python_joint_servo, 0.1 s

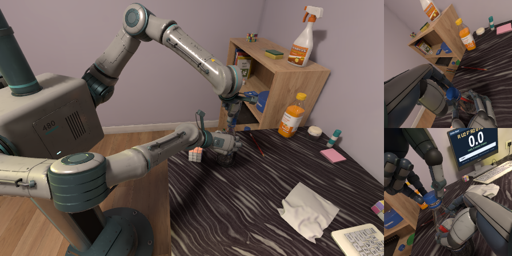R joints 95 -6 69 74 15 41 -30, 586 309 142, 14 86 -50, 99 -16 0, 51, tips 17 11 123, 21 75 123, 5 79 123, -12 77 120, -28 72 107. L joints 147 20 19 88 -39 -92 139, 580 313 227, 0 1 -100, -16 -99 -1, 24, tips 15 -24 122, 24 -64 123, 6 -62 123, -8 -29 64, -17 -31 57. Torso joints 710. Camera 614 -291 623, -24 76 -60, 95 32 2
right.servo_j([1.661, -0.106, 1.207, 1.286, 0.270, 0.710, -0.523])
right.gripper.move(0.051)
right.move_thumb(0.017, 0.011, 0.123)
right.move_index(0.021, 0.075, 0.123)
right.move_middle(0.005, 0.079, 0.123)
right.move_ring(-0.012, 0.077, 0.120)
right.move_little(-0.028, 0.072, 0.107)
left.servo_j([2.564, 0.344, 0.325, 1.534, -0.685, -1.609, 2.422])
left.gripper.move(0.024)
left.move_thumb(0.015, -0.024, 0.122)
left.move_index(0.024, -0.064, 0.123)
left.move_middle(0.006, -0.062, 0.123)
left.move_ring(-0.008, -0.029, 0.064)
left.move_little(-0.017, -0.031, 0.057)
torso.move(0.710)

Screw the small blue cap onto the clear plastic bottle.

right.servo_j([1.653, -0.112, 1.202, 1.274, 0.269, 0.703, -0.524])
right.gripper.move(0.037)
right.move_thumb(0.009, 0.034, 0.117)
right.move_index(0.020, 0.059, 0.120)
right.move_middle(0.005, 0.069, 0.121)
right.move_ring(-0.012, 0.073, 0.119)
right.move_little(-0.028, 0.073, 0.107)
left.servo_j([2.554, 0.344, 0.323, 1.532, -0.690, -1.598, 2.421])
left.gripper.move(0.009)
left.move_thumb(0.017, -0.036, 0.119)
left.move_index(0.023, -0.057, 0.122)
left.move_middle(0.006, -0.059, 0.121)
left.move_little(-0.016, -0.031, 0.058)
